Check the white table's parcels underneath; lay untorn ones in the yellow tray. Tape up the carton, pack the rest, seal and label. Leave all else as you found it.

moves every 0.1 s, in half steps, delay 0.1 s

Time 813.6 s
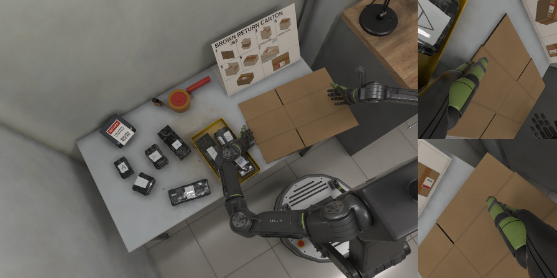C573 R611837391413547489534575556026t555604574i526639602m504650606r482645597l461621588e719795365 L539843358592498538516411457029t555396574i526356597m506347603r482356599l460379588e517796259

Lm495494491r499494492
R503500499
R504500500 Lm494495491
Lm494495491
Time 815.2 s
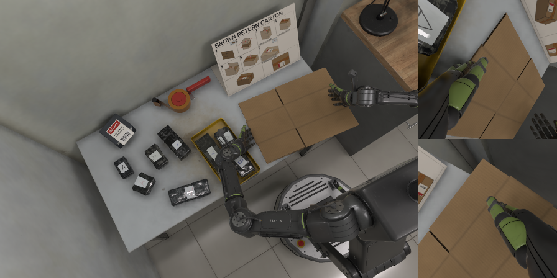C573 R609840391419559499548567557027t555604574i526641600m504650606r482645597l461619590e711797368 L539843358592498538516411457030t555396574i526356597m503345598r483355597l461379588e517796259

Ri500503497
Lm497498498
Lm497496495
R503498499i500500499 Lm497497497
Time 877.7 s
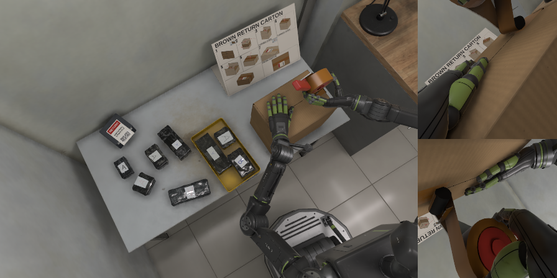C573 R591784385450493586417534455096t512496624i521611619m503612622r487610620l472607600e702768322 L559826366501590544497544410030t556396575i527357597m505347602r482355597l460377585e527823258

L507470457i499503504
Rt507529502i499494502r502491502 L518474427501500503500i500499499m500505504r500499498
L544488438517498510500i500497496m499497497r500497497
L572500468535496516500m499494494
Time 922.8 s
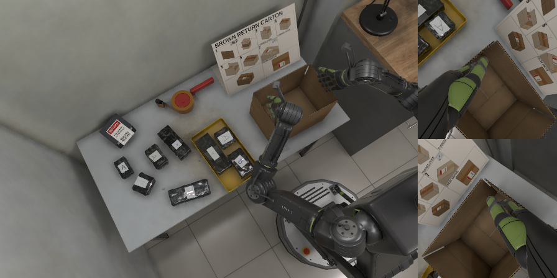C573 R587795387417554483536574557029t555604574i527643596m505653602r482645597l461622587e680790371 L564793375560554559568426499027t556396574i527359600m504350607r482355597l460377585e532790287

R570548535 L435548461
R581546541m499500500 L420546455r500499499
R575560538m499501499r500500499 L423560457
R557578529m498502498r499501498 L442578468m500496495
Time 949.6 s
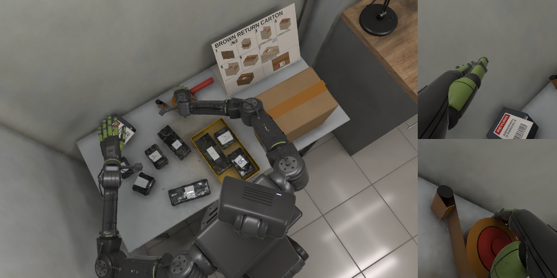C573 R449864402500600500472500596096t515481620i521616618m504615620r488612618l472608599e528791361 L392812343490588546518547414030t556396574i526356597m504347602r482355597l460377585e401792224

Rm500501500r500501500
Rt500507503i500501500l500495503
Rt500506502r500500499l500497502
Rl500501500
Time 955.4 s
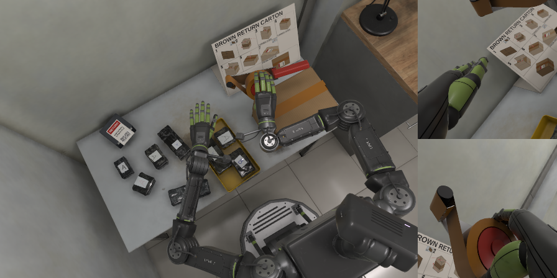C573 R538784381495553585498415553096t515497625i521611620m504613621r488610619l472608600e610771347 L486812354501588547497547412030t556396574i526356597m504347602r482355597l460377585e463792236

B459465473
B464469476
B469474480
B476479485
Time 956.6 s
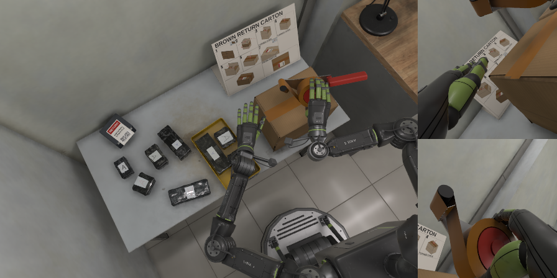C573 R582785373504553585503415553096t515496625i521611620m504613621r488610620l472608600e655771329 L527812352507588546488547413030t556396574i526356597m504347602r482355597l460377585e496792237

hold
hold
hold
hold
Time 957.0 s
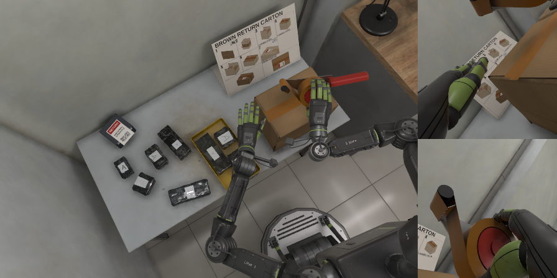C573 R582784373504553585503415553096t515496625i521611620m504613621r488610620l472608600e655771329 L528812352506588546488547413030t556396574i526356597m504347602r482355597l460377585e496792237

R512484503505496491500 L509490501
R524470510511490481500 L516482505
R538454522519482467500i499488504r501493502 L524470510499498502500
R547444530525476457500 L529464515
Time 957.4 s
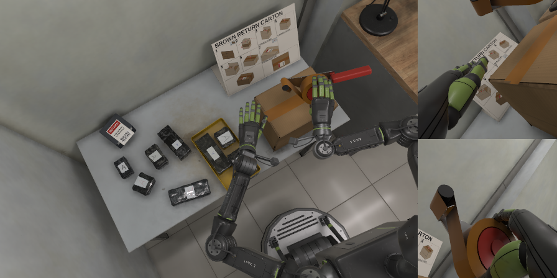C573 R585780375505548588491413548096t515496625i521611620m504613621r488610620l472608600e659769330 L529810353506588546488547412030t556396574i526356597m504347602r482355597l460377585e496792238

R555438533527474454500e597436497 L532458517497498501500
R557438534528474452500e603434487 L532460517e508492526
R556442535528474452500e602444477 L535460516500498500500
R554450534528472452500t497532502m500489502e598452467 L534464518497496501500
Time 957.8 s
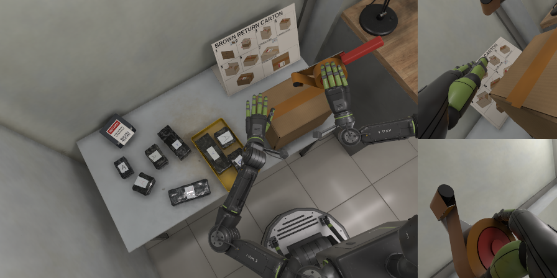C573 R596767384500527596453415524096t516496625i521612620m504613621r488610620l472608600e680756330 L536802357506589545489545412030t556396574i526356597m504347602r482355597l460377585e499790245

R554454534528472452500e592462462 L535468519
R556460535528474452500e583472458 L539474521497498501500
R555460537530474453500e574480458 L541474522
R553468536527474454500e560490461 L540480519497498501500
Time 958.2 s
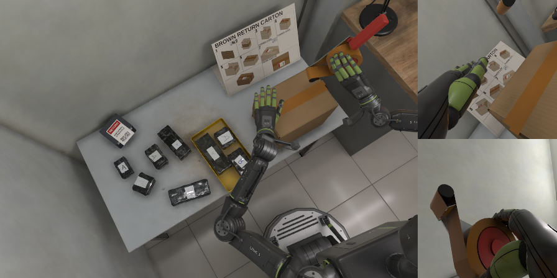C573 R607758392486508599423436494096t516496625i521612620m504613621r488610620l472608600e701747321 L544795362504590543491543410030t556396574i526356597m504347602r482355597l460377585e503787254

R547474530523478460500t496532501i500488503e542498472 L532484517
R537484524518482469500e525498482 L527494514500498500500
R530486520516484472500e513494489 L523496512500498500500
R530488520517484471500e503484495 L523500512500498500500
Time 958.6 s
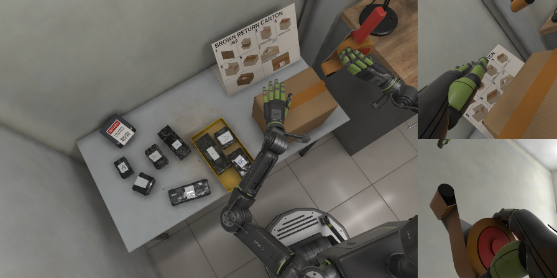C573 R616754399470498596412462472096t516497625i521611619m504613621r488610620l472608600e711745315 L552793366504591542492542410030t556396574i526356597m504347602r482355597l460377585e508786261

R532488521517486471500 L525500513500498500500
R530490520517484471500 L526502511
R527488518516484472500 L524500510500498500500
R523490516513486475500t495530501i499488504m500488502r501491502 L520500509498498499500
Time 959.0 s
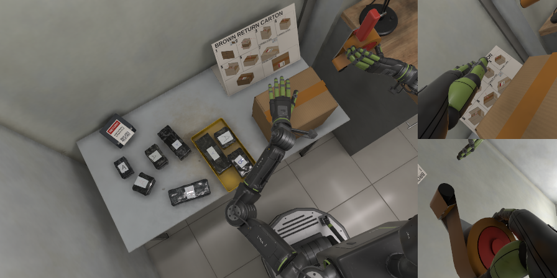C573 R624752405459494591410487458096t516497625i521611619m504613621r488611620l472608600e712740313 L557794369503591541493542409030t556396574i526356597m504347602r482355597l460377585e513786266

R517490510508490482500 L513498505
L506498501
Rm500487502r501489503
hold
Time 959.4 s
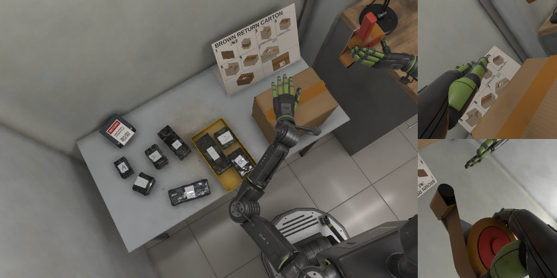C573 R627751407452494588412499452096t515497625i521612619m504614621r488611619l472608600e709734313 L560794371503591541494541409030t556396574i526356597m504347602r482355597l460377585e516786268

hold
hold
hold
R499496495 L496498495
R497494494
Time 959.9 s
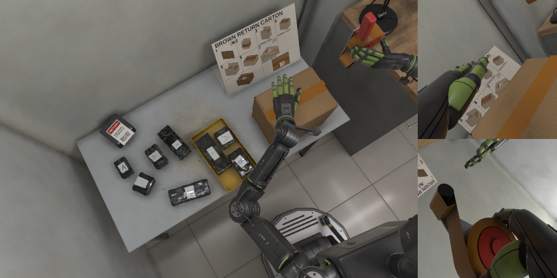C573 R626751407453494588412499453096t515497625i521612619m504613621r488610620l472608600e709734313 L560794371503591541494541409030t556396574i526356597m504347602r482355597l460377585e516786268

L496496495
hold
hold
Rt497529501r501489503
R499502497e498514503 L499504497e502504504
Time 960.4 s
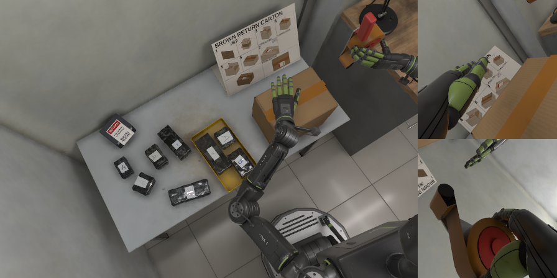C573 R626751406453494588412499453096t515497625i521612619m504613621r488610620l472608600e709734313 L559794371503591541494541409030t556396574i526356597m504347602r482355597l460377585e516786268

R500516496e498528503 L500518496e502518504
R500534496e498540503 L499536495e503536502
R499544495e497546505 L498546496e504544500
R498544496e495546504 L499546497e504542500
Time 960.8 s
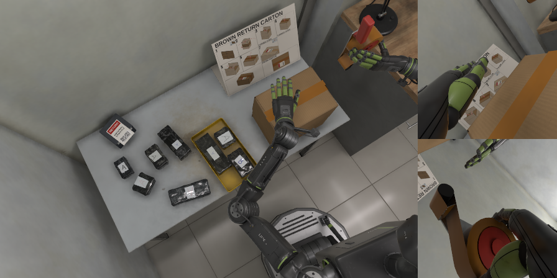C573 R626756406453494588412499452096t515497625i521611619m504613621r488610620l472608600e709739313 L560799370503591541494541409030t556396574i526356597m504347602r482355597l460377585e516791268

R498536496e495540504 L499540497e503538502
R499532497e495538504 L498536496e502536504
R499532497e496538502 L498534496e502538504
R498532496e496540502 L499534497e502538504
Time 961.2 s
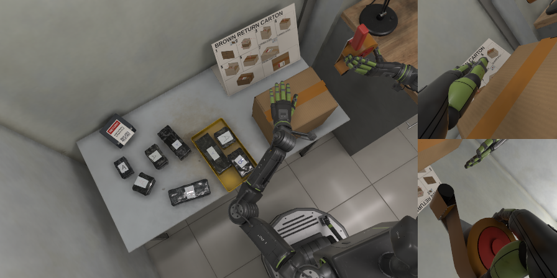C573 R626766406453494588412499452096t515497625i521611619m504613621r488610620l472608600e709748313 L559809371503591541494541409030t556396574i526356597m504347602r482355597l460377585e516800267

R498524496e496536502 L499528497e501534505
R499510495e496522500 Le501520505
hold
L500494496
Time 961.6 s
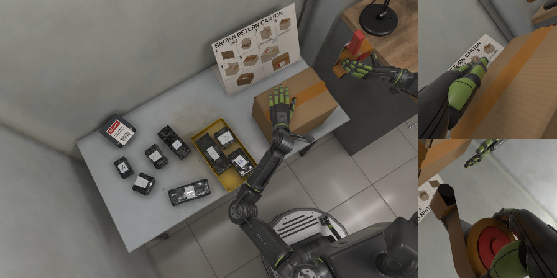C573 R626772407453494588412499453096t515497625i521611619m504613621r488610620l472608600e709755313 L559815371503591540494541409030t556396574i526356597m504347602r482355597l460377585e516807268

hold
L499502497
R499498497
R502514492501500503500 L501508494
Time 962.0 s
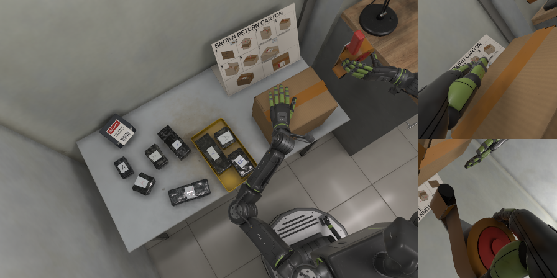C573 R626772406453494588412499453096t515497625i521611619m504613621r488610620l472608600e709755313 L560815370503591541494541409030t556396574i526356597m504347602r482355597l460377585e516807268

R508536486500500504500 L503520490499498502500
R510558487499500506500 L503530490
R505570491497500510500e506556510 L505536491
R502578497495502513500 L501538494
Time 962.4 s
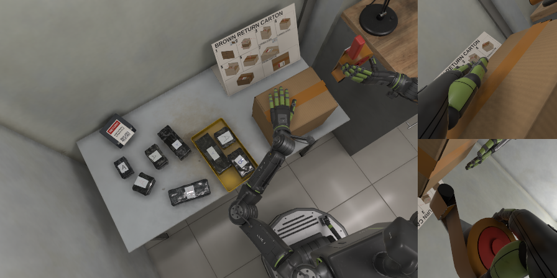C573 R628780405453493588412496452096t515497625i521611619m504613621r488610620l472608600e711760313 L560819369502592540494540409030t556396574i526356597m504347602r482355597l460377585e516809267

R501576498495502513500 L498534496
R499568495494500510500 L498530496
R493558491494500510500 L499528495m500501501
R486536489 L499526495498498499500i500503503m500501502r500501500
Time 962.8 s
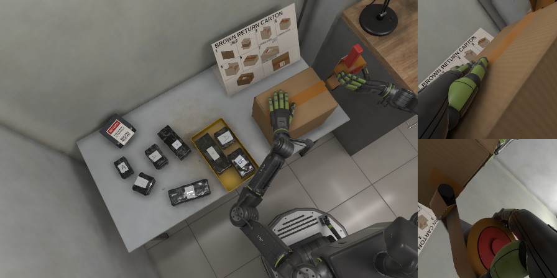C573 R628797405454494589412486454096t515497625i521611619m504613621r488610620l472608600e711771316 L561826369502591541494541409031t556396574i526355596m504345600r482354596l460377585e517813265

R476514486 Lt502501501m500501502r500501501
R473500486 Li501503503m500502503r500503503
R477498488 Lm500503504r500502503
R486498492499500502500 Lt499500502i501503503r500503504l500501502
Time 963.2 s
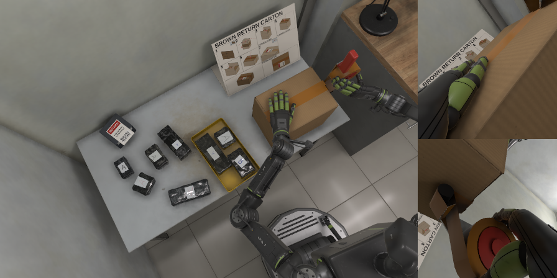C573 R624802402455493589413483454096t515497625i522611619m504613621r488610620l472608600e709775317 L561827369503590543495543410032t557396573i526354594m504344599r482353595l460376584e517814264

Rt500531502i499490504m500489502r500490503 Li501504504m500504504
Lm500503504r500504505
Rt503531502i498491503m499489502r499490503 Lt500501502m501504505r500504505
Lt499501502m501505506
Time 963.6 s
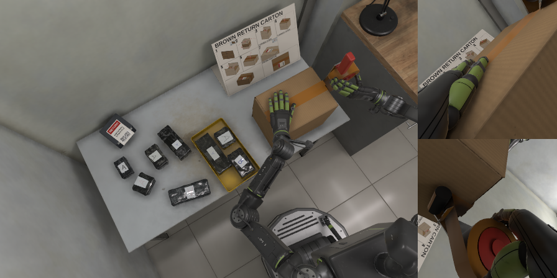C573 R623803402455494589412483455096t512495624i522611620m505612621r489610620l472608600e709775317 L561827369503590544495544410031t556396574i527355594m504344599r482353595l460376585e517815264

R493490496t504532503r499492502 L496518495m501506506r500505505
R491486495 L496516495i501504504l500501501
R491482492501500503500 Lt499500501
R492476493t504533502r499491503 Li500504504m500505506l500501500
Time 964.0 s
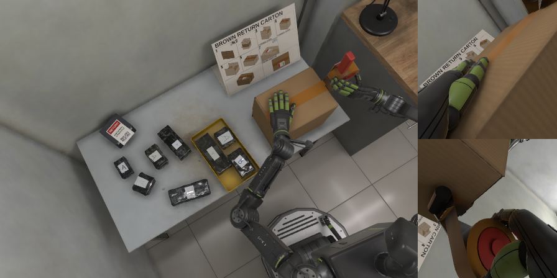C573 R623802402455494589412484455096t513494624i522610620m505612622r488610620l472608600e709774317 L561827369502590544495544410031t556397575i527356595m504346600r482354596l460377585e517815264

R492474493499498502500 Lm500505506r500504505
R494474494499498502500 Li500505506
R494476494t503531502i497491503r499493502 Lt500500501m500506506l501501501
R492478493 Li500504505r501505505l500501500
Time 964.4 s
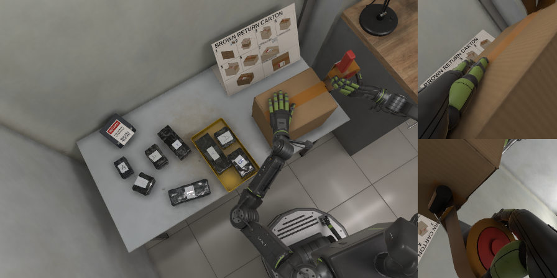C573 R623799401455494589412486454096t515496625i522611620m505612622r488610620l472608600e710773316 L561827369502590544495544410030t556396575i527357596m504346601r482355597l460378585e517815264

R491484495 Lt501501500i500504505
L498518496i500504505
Lt499500500m501506506l500500501
Lm501506507l500499500
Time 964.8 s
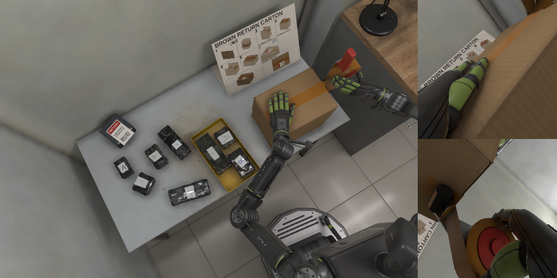C573 R623797401455494589412486455096t515496625i522611620m505612622r488610620l472608600e710772316 L561827369502590544495544411030t556397575i527356597m504346601r482355597l460378585e517815264

hold
R492484493501498503500 Lt499499500
R489474491503500499500 L498518496490500501500
R485466491503500495500 Lr501504505
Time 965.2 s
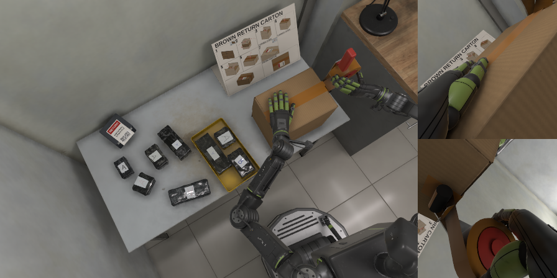C573 R623796401455493589412486454096t515496625i522611620m505612622r488610620l472608600e710772316 L561827369502590545495545411030t555396575i527357597m504346602r482355597l460377585e517815264

R483460490504500493500 Lt501500500
R483458490505500491500
R482460487506498490500 Lt499500500
R484460488505498487500 Lt497499500r501504504
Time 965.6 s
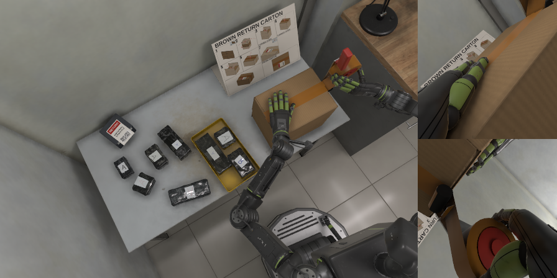C573 R621789400455493589411495455096t516496625i522611620m504612622r488610620l472608600e711768315 L560827369502589545495545411030t556396574i527356597m504346602r482355598l460377585e517815264

R486462492507500483500 Lt499500500
R485460494509498485500 Lt499500500
R483458490509498485500t496530502i500488504r502494502 Lt502501500
R478466487509500485500t495530502 L500518496t501500500m500507507
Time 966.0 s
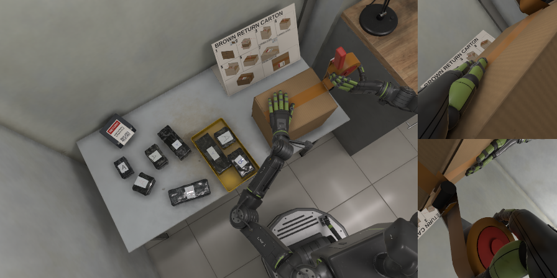C573 R617781398453493588412509454096t520497625i520613619m504613622r487609620l472608600e710761314 L560827369502590545495545411029t554396574i527356597m505346602r483355597l460377585e517815264

R469478482508500486500t494529502m500488502 Lt500499500
R464488479505500487500 Lt501500500r500504505
R462492478506500490500t493530501
R469504482505500491500
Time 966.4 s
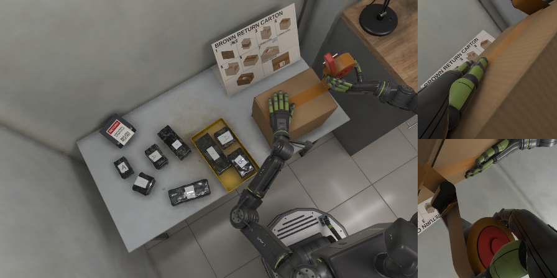C573 R611777395452493588414522454096t518496625i521613619m504614621r488611620l472608600e708755314 L560827369502590545495545411029t555396574i527356597m504347602r482355597l460377585e517815264

R481514489504500493500 Lt501501500
R490516494503500495500
R493514496502500497500 Lt499500500
R495508497 Lr501505504
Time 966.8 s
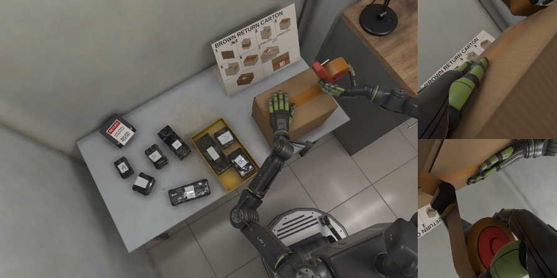C573 R606779393452493587415528455096t516498625i521613619m504614621r488611620l472608600e707756315 L560827369502589545495545411030t556396574i527356597m504347602r482355598l460377585e517815264

Rt494528501i500488504m500486502
Lr501504503
Lr501504504
Lr501505505
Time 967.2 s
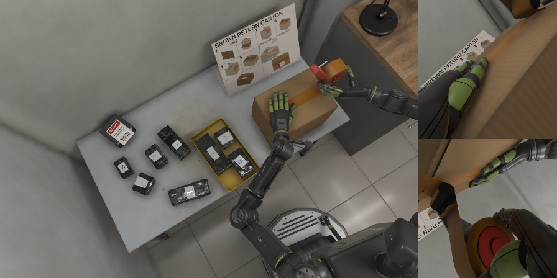C573 R606781393452493587415529455096t515497625i521613619m504614621r488611620l472608600e707757316 L561827369502589545495545411030t555396574i527357597m504347602r482356597l460377585e517815264

hold
R500498500
Li501504504
hold
Lr501505506
hold
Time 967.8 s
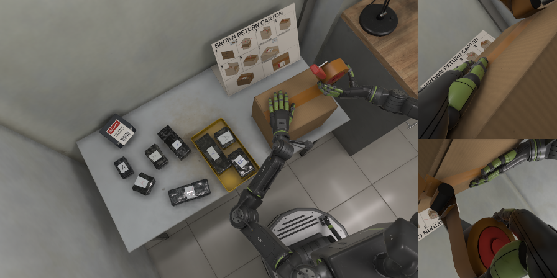C573 R606781393452493587415529455096t515497625i522612619m504614621r488611620l472608600e707757316 L560827369502589545495545411030t555396574i527357597m504347602r482356597l460377585e517815264

hold
R498502499 Lm501507507r501504505
R498508499 Lr501503504
hold
Rt497528502r501491502 Lm501507508
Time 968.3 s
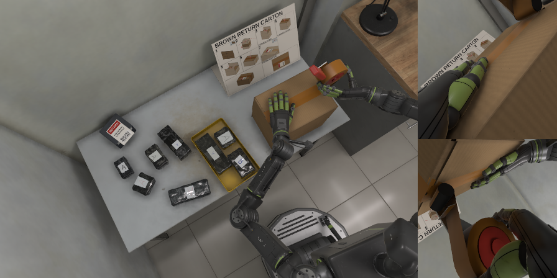C573 R606783393452494587415529455096t515497625i522612619m504614621r488611620l472608600e707758316 L560827369502589545495545411030t555396574i527357597m504347602r482355598l460377585e517815264

Lr501503503
Lr501504504
Rm499487502r501489503 Lr501503503
R499502497 Lm501507507
R499508497 Lt499500501r500503504
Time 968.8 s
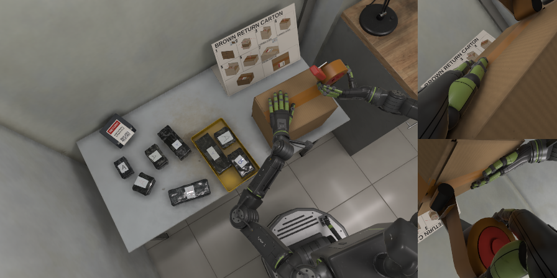C573 R606783393452494587415529455096t515496625i522612619m504614621r488611620l472608600e707758316 L560827369502589545495545411030t555396574i527357597m505346602r483355598l460377585e517815264

hold
R498502499 Lt498500501
Lr500503503
Lt498499500r501503504
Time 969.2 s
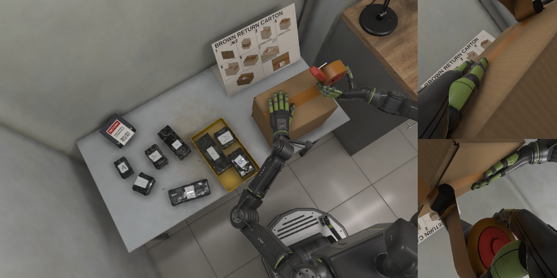C573 R606784393452493587415529455096t514496625i521612619m504613621r487611620l472608600e707759316 L560827369502590545495545411030t554396575i527357597m505347602r482355598l460377585e517815264

Rt499530502 Lm500507508r500503503
R498506499 Lr500502502
R498510499 Lr500503503
R500510500t501529502 Lt501500500i500504505m500506506
Lr501504504
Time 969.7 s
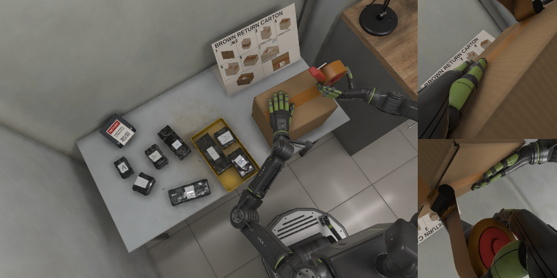C573 R606784393452493587415529455096t512496625i521612619m503613621r487611620l472608600e707760316 L561827369502590544495545411029t553395575i527357596m504346602r482355597l460377585e517815264

R500510500500502500500t503529502 Lt501500500i500504505m501506506
Lt499500500m501507508
Rt504529502i500489503 Lt501501500i500503504
R499508502 Lt502501500i500504505
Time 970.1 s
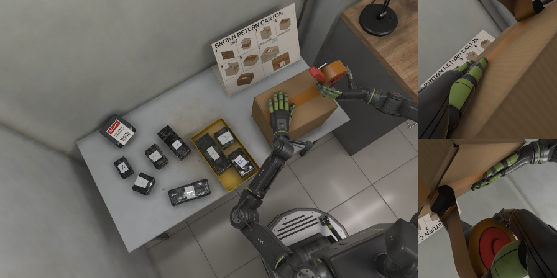C573 R606784392452493588415529456096t512496625i521611620m503613622r487610620l472608600e707761316 L561827369502590544495544411030t555396574i527356597m504346601r482355597l460377585e517815264

R492508498501500498500 Lt499499500i500505505m501506506
R483508493t505530502i499491503r502490503 Lt498499500i500507508
R473508486501500498500 Lt501500500i500506507
R466506482502500497500 Lt501500500i501505505m501507507
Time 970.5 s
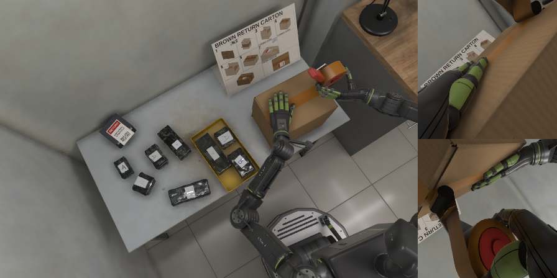C573 R604784392452493588415530456096t512496625i521610620m503613622r487610620l472608600e707761317 L561827369502590544495544411029t555396574i526356597m504346602r482355597l460377585e517815264

R464506479500500496500 Li501504504m501507507
R466506480500500496500 Lt501501500i500507507m501507507
R466508482 L499514497t501500500i501503503
R470508484501500498500 L498508496t499500500i501503502
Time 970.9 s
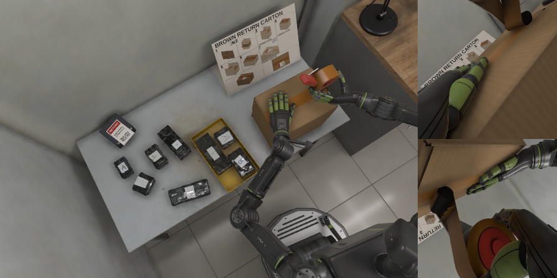C573 R597784388452493588416533457096t514496625i520611620m503613622r487610620l472608600e704765319 L561826369502589545495545411029t556396574i527357598m504347603r482356598l460377585e517815264

R481506489 L499490490t499500500i501502501
L501472479i500502500r500502502
R498506496 L510470448496500502500r499500500
Rt505530502r501491502 L524478424507500504500i500498496m500499499r499497497
